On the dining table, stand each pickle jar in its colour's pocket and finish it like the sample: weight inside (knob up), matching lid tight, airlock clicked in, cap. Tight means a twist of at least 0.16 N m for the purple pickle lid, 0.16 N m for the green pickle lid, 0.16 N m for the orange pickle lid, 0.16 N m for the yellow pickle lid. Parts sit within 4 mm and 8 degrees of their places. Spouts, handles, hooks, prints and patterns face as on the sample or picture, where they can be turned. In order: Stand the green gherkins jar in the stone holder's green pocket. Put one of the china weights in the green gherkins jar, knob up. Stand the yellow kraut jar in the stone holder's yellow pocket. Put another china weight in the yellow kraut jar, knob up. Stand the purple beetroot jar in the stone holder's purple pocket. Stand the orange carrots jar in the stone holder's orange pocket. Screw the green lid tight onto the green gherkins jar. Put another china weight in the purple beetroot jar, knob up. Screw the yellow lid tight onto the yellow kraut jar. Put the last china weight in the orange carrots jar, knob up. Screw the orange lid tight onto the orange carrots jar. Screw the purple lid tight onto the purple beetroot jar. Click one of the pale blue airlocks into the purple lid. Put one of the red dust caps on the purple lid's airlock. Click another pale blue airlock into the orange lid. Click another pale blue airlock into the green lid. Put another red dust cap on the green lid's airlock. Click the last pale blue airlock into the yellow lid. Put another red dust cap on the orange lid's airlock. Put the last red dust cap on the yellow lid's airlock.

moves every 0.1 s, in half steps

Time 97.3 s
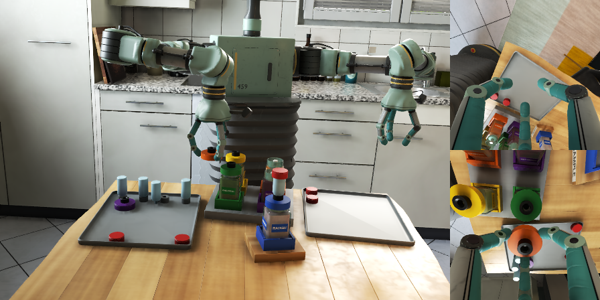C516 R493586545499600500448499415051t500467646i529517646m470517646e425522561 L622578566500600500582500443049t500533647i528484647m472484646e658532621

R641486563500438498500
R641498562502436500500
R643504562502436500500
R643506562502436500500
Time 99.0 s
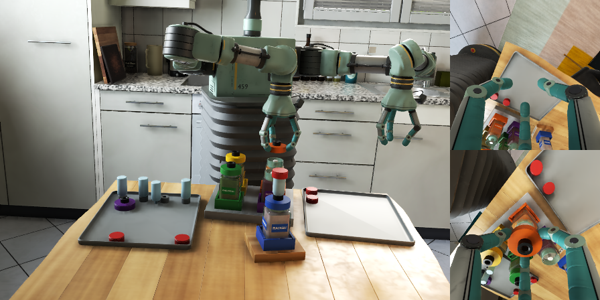C516 R537586565500600500524500403051t500467646i529517646m470517646e469518550 L622578566500600500582500443049t500533647i528484647m472484646e658532621

R499530496500394500500
R499538496502384500500
R501540496502392500500
R501540496502424500500
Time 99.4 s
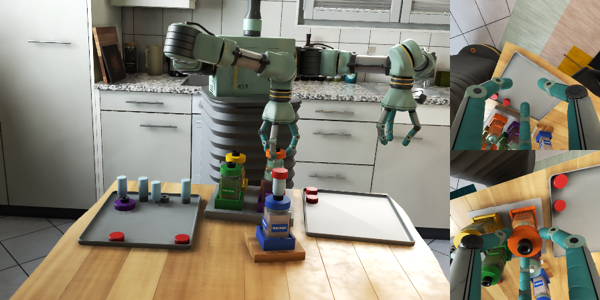C516 R537591565500600500571500429051t500467646i529517646m471517646e470517550 L622578566500600500582500443049t500533647i528484647m472484646e658532621

R499536496500464500500
R499526496500526500500
R498516498500584500500
R498510498500628500500e495530495
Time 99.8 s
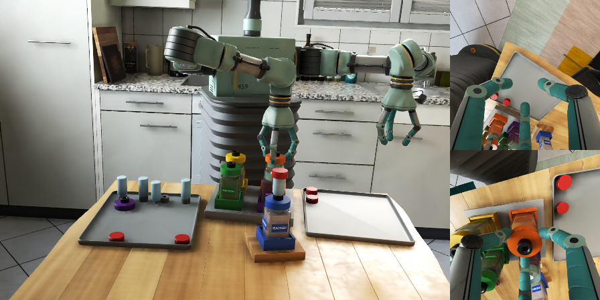C516 R537594565500600500564500423051t500466646i529516646m471517646e471520550 L622578566500600500582500443049t500533647i528484647m472484646e658532621

R501508496500650500500
R501506496500660500500
R501506496500664500500
R499506496500666500500
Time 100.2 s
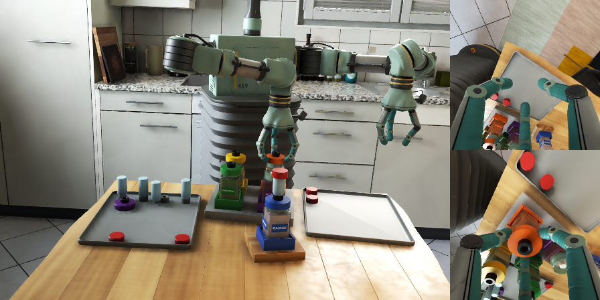C516 R537594565500600500491500400051t500467646i529516646m471517646e470525549 L622578566500600500582500443049t500533647i528484647m472484646e658532621

R499506496500666500500
R499506496500666500500i478490491e498544498 Le509498520
R501508496500666500500
R501506496500666500500
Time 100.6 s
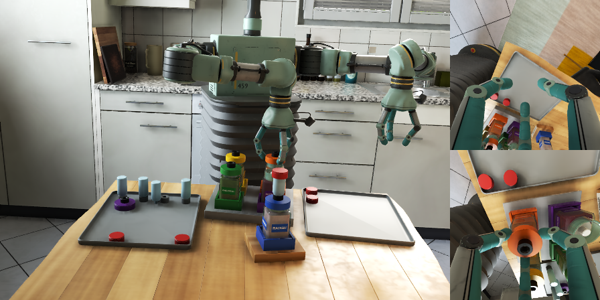C516 R537594565500600500421500439051t500467646i529517646m471517646e469531549 L622578566500600500582500443049t500533647i528484647m472484646e658532621

R499506496500666500500
R499506496500666500500m522489491
R499506496500666500500e504550503
R501506496500666500500
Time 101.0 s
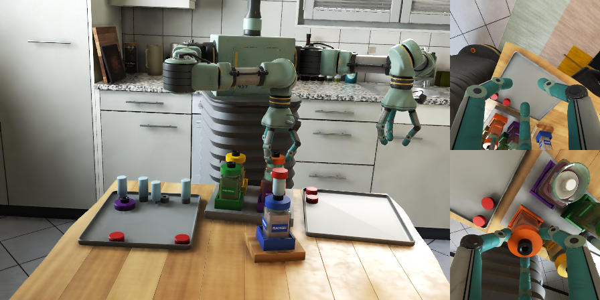C516 R537594565500600500401500517051t500467646i529517646m471517646e469538549 L622578566500600500582500443049t500533647i528484647m472484646e658532621

R500508498500666500500
R501506496500666500500
R501506496500666500500e511554508
R500506498500666500500e509544508
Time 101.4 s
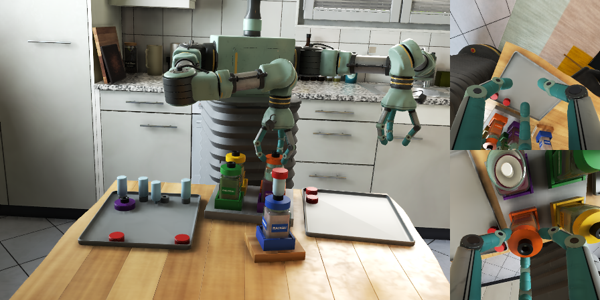C516 R537595565500600500446500584051t500467646i529517646m471517646e469546550 L622578566500600500582500443049t500533647i528484647m472484646e658532621

R500506498500666500500e507530505
R500506498500666500500t500515495i476489491m522488491e506512503
R501508496500666500500e506504501
R501506496500666500500e506504501
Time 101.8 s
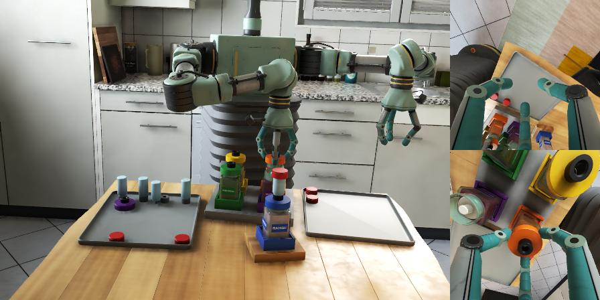C516 R537595565500600500525500597051t500467646i530517646m471517646e469550551 L622578566500600500582500443049t500533647i528484647m472484646e658532621

R501506496500666500500e504498499
R501506496500666500500e504496499
R501506496500666500500
R501506496500666500500
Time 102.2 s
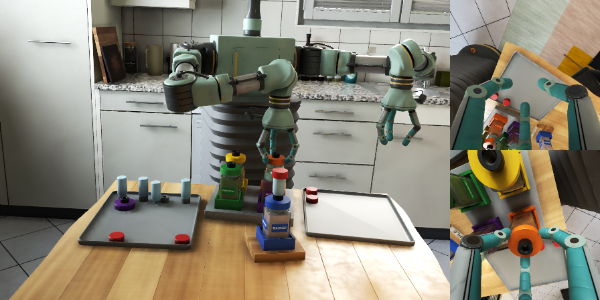C516 R537595565500600500588500547051t500467646i530517646m471517646e470550551 L622578566500600500582500443049t500533647i528484647m472484646e658532621

R501506496500658500500
R501506496500620500500
R501506496500576500500
hold
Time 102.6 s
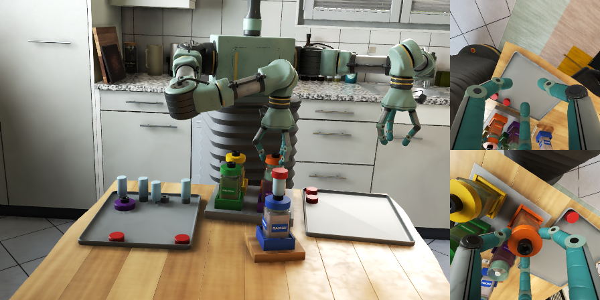C516 R537595565500600500599500490051t500467646i529517646m471517646e471555552 L622578566500600500582500443049t500533647i528484647m472484646e658532621

hold
hold
hold
R499502496500500500500t500512497i481492494m517491494
R499500496500498500500t500504499i493497499m506497499
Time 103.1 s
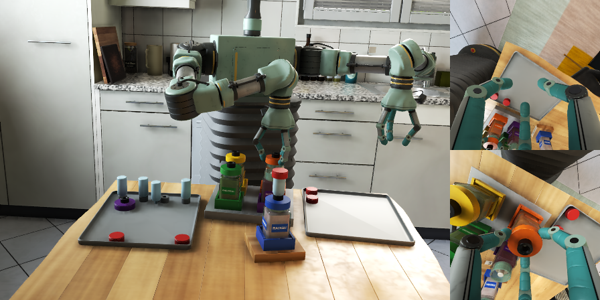C516 R537595565500600500599500486051t500467646i529517646m471517646e471556552 L622578566500600500582500443049t500533647i528484647m472484646e658532621

R499500496500496500500t500499500i501500500m499500500
R501500496500492500500t500498500i502501500m498501500
R501500496500472500500t500497500i502502500m498502500
R500502498500446500500t500497500i503502500m497502500
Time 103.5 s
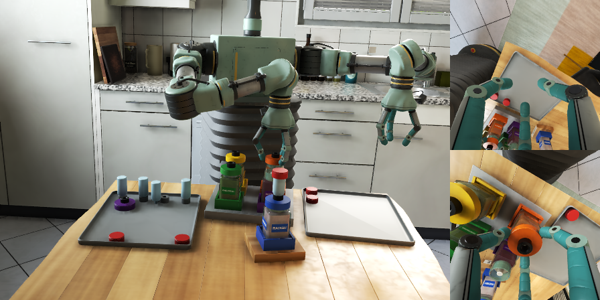C516 R537595565500600500599500489056t500464646i532518646m469518646e471555552 L622578566500600500582500443049t500533647i528484647m472484646e658532621

R498502498500410500500t500497500
R498502498500380500500
R498502498502360500500t500498500i502501500m498501500
R501502496502348500500
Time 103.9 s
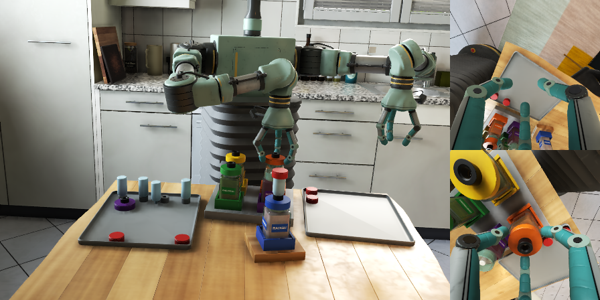C516 R537594565500600499592500540062t500461646i534519646m466519646e470550550 L622578566500600500582500443049t500533647i528484647m472484646e658532621

R501502496502344500500i501501500
R501502496502342500500t500499500
R498502498500342500500m499501501
R498502498500342500500e501448496
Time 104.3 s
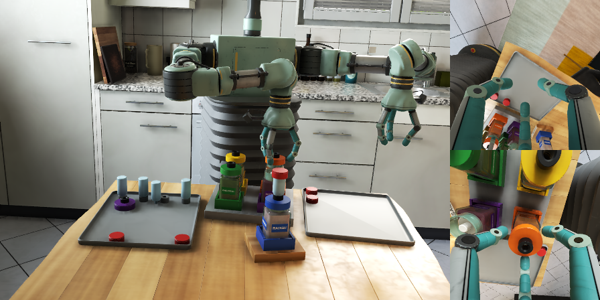C516 R537594565500600500545500589064t500460646i535520646m465520646e469542549 L622578566500600500582500443049t500533647i528484647m472484646e658532621

R498502498500342500500
R500504498502342500500
R501504496502342500500
R501502496502342500500
